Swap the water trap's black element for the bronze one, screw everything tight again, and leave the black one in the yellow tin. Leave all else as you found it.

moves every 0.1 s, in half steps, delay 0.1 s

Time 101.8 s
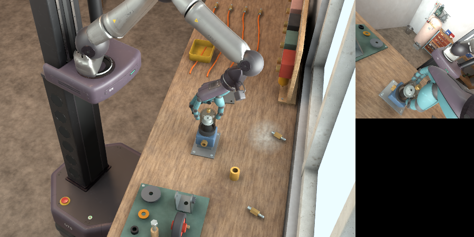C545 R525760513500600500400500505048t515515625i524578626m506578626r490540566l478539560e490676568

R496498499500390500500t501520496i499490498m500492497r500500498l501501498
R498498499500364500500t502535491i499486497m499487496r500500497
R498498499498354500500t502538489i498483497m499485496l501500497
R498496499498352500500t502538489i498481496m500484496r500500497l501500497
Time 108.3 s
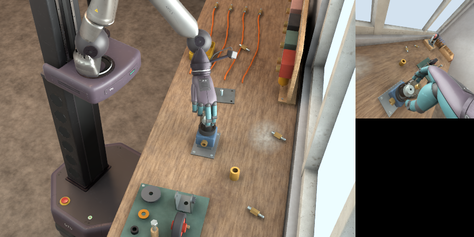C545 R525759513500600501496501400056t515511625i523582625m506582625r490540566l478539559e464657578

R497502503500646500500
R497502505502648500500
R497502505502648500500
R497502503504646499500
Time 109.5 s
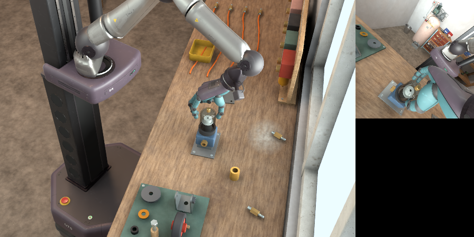C545 R525760513500600500401500510056t515511625i523582625m506582625r490540566l478539559e491678569

R498500500500490500500
R498500500500478500500t500505500i500495500
R496498499500460500500t500499500i500495500m500496500
R496498499500424498500i500495500m500496500
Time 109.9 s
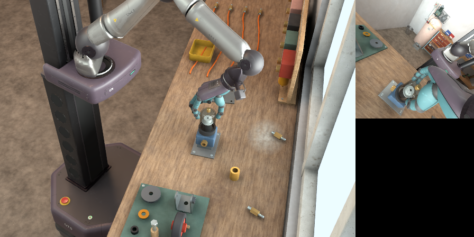C545 R525760513500600500400500505049t515514625i523578625m506577625r490540566l478539559e491677570

R496498499500390498500t500507499i500498500m500498500e444444542
R498498500500364500500t501522496i500493499m500493498r500501498l501500498
R500498498500354500500t502535491i499487497m500488496r500500497
R500498498498352500500t502536490i499483496m500486495l501500497
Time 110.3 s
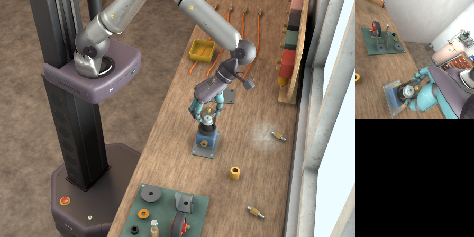C545 R525760513501600500412501452046t516515624i523576626m506575625r490540565l479539559e483669576

R500496498498352500500t502536490i498480496m500483495r500500497
R500496500498354500500r500500497l500500498
R500496500500358500500t503535490i498481496m499484495l500500498
R499498502500368498500t503531492i498483496m499486496r500500497l500500498
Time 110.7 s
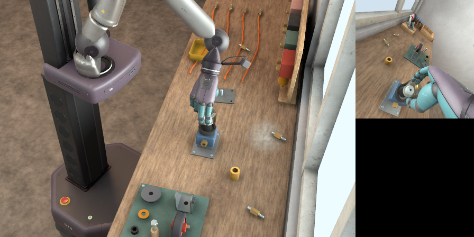C545 R525760513499600501480500402044t515516624i524575626m506574625r490540561l479540556e466658579

R499498504500380498500t502527494i499486497m500488497l500501498
R499498504500398498500t502524495i499487497m500489497r500501497l500501498
R499498502500418498500t501521496i499487498m500489497l500501498
R499498502500432498500t501519497m500489497l500501498
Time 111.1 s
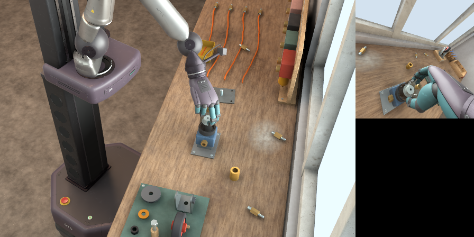C545 R525760513499600500551501414044t515517624i524577626m506576625r490540558l479540553e451652572

R499498502502438500500r499501499
R497498503502442500500t502521496m500488497l500501499e462498437
R497498503502444500500t502522495i499485497r499501499
R497500503502442500500m500487496r500501499e465506432
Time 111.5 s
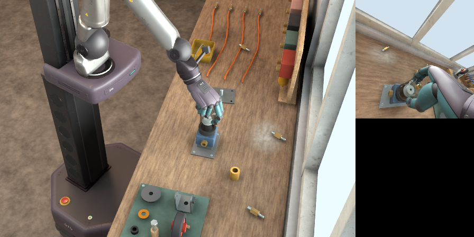C545 R525760513499600500580501440044t515517625i524577626m506576625r490541557l478541551e444650562

R497500503502438500500t502522495r500502499
R497500505502434500500t503524495i498484497m500486496e469516423
R497498505504420499500i498483497
R497498505504400501500t503525494m500485495
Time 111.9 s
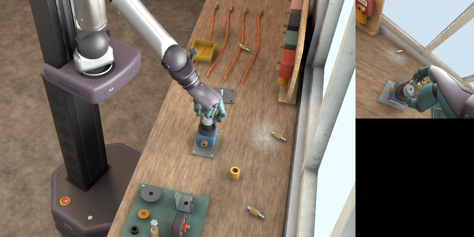C545 R525760513499600498596501472044t515518624i524577626m506576625r490543556l478542551e438652551

R497498505504380501500
R497498505504366501500
R495498505504358501500e521580374
R495498505504354501500
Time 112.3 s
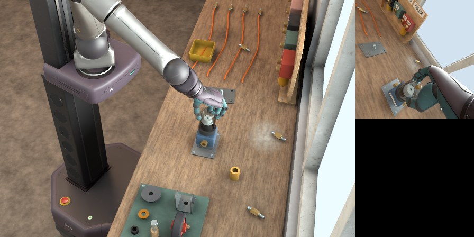C545 R526759513499600498594502535044t515517624i523577626m506576625r490543556l478542551e434659532

R493498504504354501500
R493498504503354503500
R492498502503354503500t504525495i499485497m500487497
R492498502501352504500
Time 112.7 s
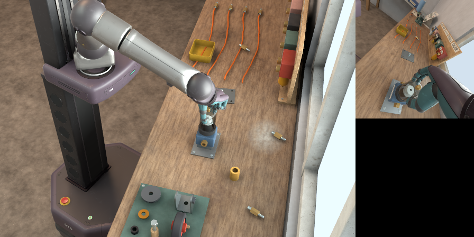C545 R526759513501600498535501594044t514517624i523576626m506575625r490543556l478542551e442673515

R492498502501370506500
R492498500501398506500t504524495i499487498m500489497
R494498499501436504500t504524495i499488498m500490497
Rt504523495i499489498m500491497
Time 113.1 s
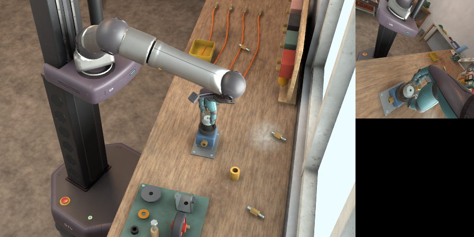C545 R526759513501600499459502591044t515515625i523575625m506574625r490543556l478542551e457684511

hold
hold
hold
R493498498501504504500t501511499i500494499m500496499
R493498498500510502500t500499500i500501500m500501500
